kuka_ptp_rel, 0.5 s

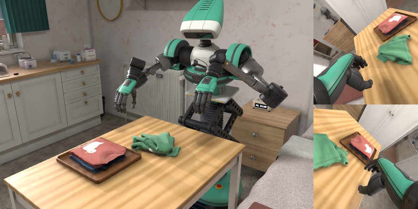R joints 71 25 -44 96 36 -92 37, 622 -89 131, 0 0 -100, 99 12 0, 58, tips 15 14 125, 21 86 126, 4 89 125, -12 91 122, -27 93 108. L joints 59 54 -25 120 52 -99 43, 528 256 181, -1 -1 -100, -100 -8 1, 48, tips 15 -18 124, 21 -80 126, 4 -82 125, -12 -84 122, -28 -87 109. Torso joints 170. Base. Camera 1517 852 604, -72 -61 -33, -64 76 -2

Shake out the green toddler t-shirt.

R: PTP_REL {A1 4.62, A2 -8.91, A3 -2.78, A4 -13.85, A5 -0.71, A6 6.38, A7 -5.83}
R: GRIP(72.8)
L: PTP_REL {A1 6.05, A2 -11.11, A3 -8.69, A4 -16.92, A5 -10.21, A6 5.03, A7 -1.91}
L: GRIP(56.5)
